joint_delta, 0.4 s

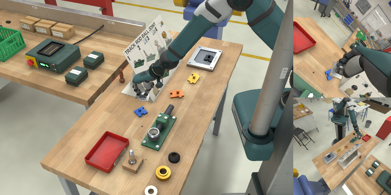R joints -65 40 108 -6 -3, 296 536 162, 4 1 -100, 39 92 3, 5, tips 16 35 124, 24 53 125, 6 57 125. Torso joints 778. Base. Camera -614 478 961, 74 3 -67, 1 -100 -4

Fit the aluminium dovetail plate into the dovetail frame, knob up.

R492478546480496495t499508497i500499500m500495498 B500500500
